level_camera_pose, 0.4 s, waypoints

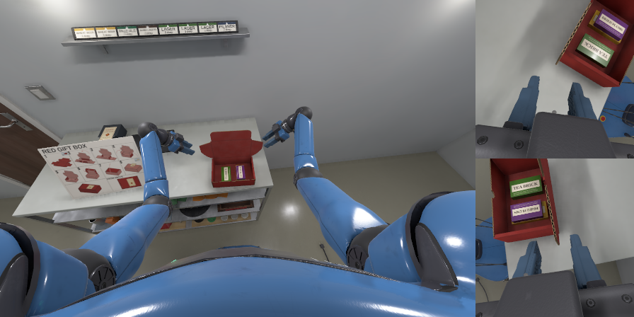R 153 651 553, -64 76 -6, -7 1 100, 40. L -248 657 508, 54 82 22, 42 -4 -91, 40. Base. Head -4 56. Camera 851, 0 83 56, 100 0 0
R538663388436576494493501600040 L438664377554582522542496409040 B500500500 E500500

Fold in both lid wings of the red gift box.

L445663381564577504508499400040
